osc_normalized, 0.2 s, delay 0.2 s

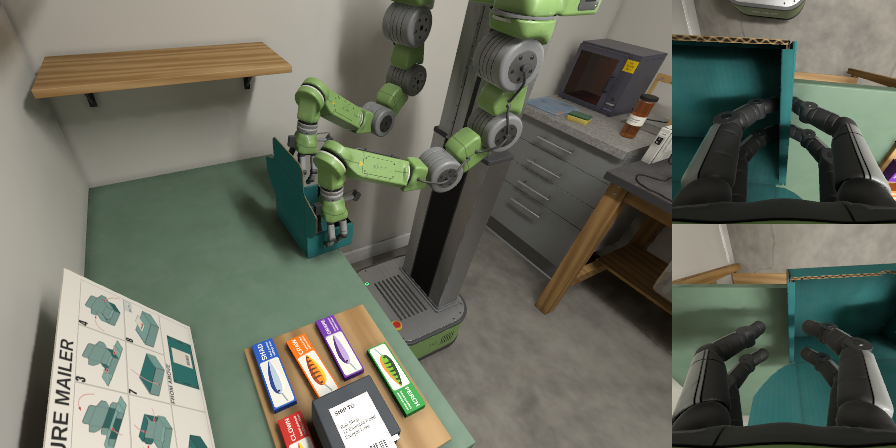R 478 -106 941, 17 0 -99, -2 100 0, 40, tips 18 -28 147, 18 28 147, -18 28 146, -18 -28 146. L 481 126 868, 0 0 -100, -6 100 0, 4, tips 19 11 145, 18 -10 145, -18 -10 145, -18 10 145. Base. Camera 831 803 1550, -37 -68 -64, -89 44 4

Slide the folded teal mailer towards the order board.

[-0.012, -0.014, 0.004, 0.004, -0.003, 0.000, 0.36, 0.000, 0.000, 0.000, 0.000, 0.000, 0.000, 0.000, 0.000, 0.000, 0.000, 0.000, 0.000, -0.011, -0.013, 0.008, 0.004, -0.003, 0.000, 1.00, 0.000, 0.000, 0.000, 0.000, 0.000, 0.000, 0.000, 0.000, 0.000, 0.000, 0.000, 0.000, 0.075, 0.069, 0.000]
